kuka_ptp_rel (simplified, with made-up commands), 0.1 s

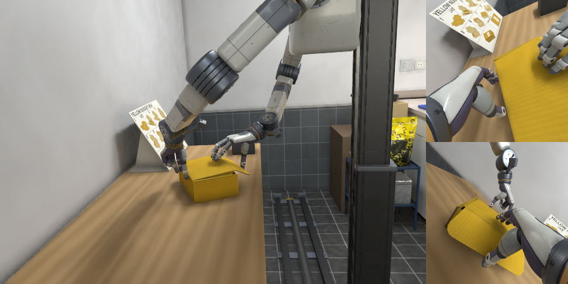R joints 18 41 -88 98 -69 -38 110, 363 -59 885, 41 28 -87, 71 50 50, 96, tips 16 -16 122, 24 104 125, 6 103 125, -12 104 121, -28 103 103. L joints 47 25 -88 70 77 -27 -13, 514 30 879, -13 -10 -99, -60 80 0, 67, tips 13 -6 124, 23 -88 125, 6 -88 125, -10 -40 66, -21 -39 60. Torso joints 937. Base. Camera 109 1154 1275, 24 -94 -24, -97 -23 -7

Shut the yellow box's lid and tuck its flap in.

R: PTP_REL {A1 0.02, A2 -0.26, A3 0.19, A4 -0.45, A5 -1.89, A6 -0.33, A7 1.60}
R: GRIP(90.4)
L: PTP_REL {A1 -0.01, A2 -0.02, A3 0.02, A4 -0.08, A5 0.11, A6 0.00, A7 -0.13}
L: GRIP(68.0)
